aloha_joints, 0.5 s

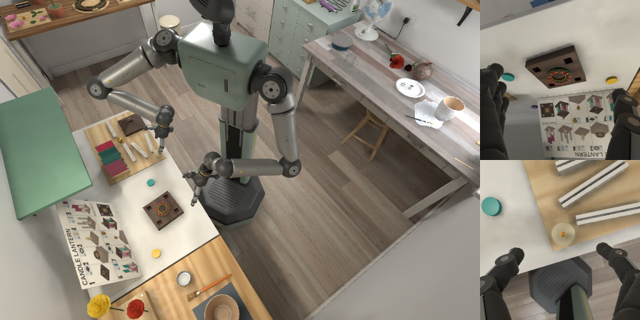R joints 67 44 -133 134 -84 -69 -29, 245 -314 925, 29 -26 -92, -69 -73 -1, 90, tips 0 -55 145, 23 102 129, 0 53 147, -23 102 129. L joints 19 31 -51 119 -60 -58 -18, 414 11 971, 36 -36 -86, 76 65 4, 126, tips 0 76 145, 23 -74 147, 0 -74 147, -23 -74 147. Torso joints 926. Base. Camera 816 434 2105, -49 -22 -84, -45 89 3
[0.333, 0.543, -0.882, 2.084, -1.039, -1.014, -0.310, 1.00, 0.000, 0.076, 0.145, 0.023, -0.074, 0.147, 0.000, -0.074, 0.147, -0.023, -0.074, 0.147, 1.162, 0.760, -2.327, 2.345, -1.462, -1.202, -0.501, 0.71, 0.000, -0.055, 0.145, 0.023, 0.102, 0.129, 0.000, 0.053, 0.147, -0.023, 0.102, 0.129, 0.926, 0.000, 0.000, 0.000]

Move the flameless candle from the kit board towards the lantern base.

[0.334, 0.543, -0.880, 2.087, -1.048, -1.013, -0.302, 1.00, 0.000, 0.076, 0.145, 0.023, -0.074, 0.147, 0.000, -0.074, 0.147, -0.023, -0.074, 0.147, 1.220, 0.620, -2.486, 2.322, -1.454, -1.180, -0.308, 0.72, 0.000, -0.055, 0.145, 0.023, 0.102, 0.129, 0.000, 0.053, 0.147, -0.023, 0.102, 0.130, 0.925, 0.000, 0.000, 0.000]
